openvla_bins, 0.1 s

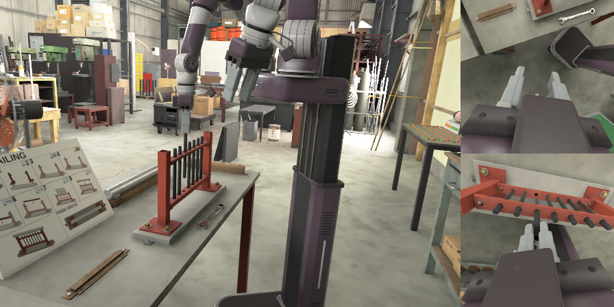R -155 -85 1179, -5 97 24, -5 -24 97, 11. L 15 -136 777, -29 83 47, 71 -14 69, 42. Base. Camera 527, 5 -97 -24

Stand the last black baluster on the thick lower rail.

127 137 130 128 128 128 0 128 128 128 128 128 128 114 128 128 128
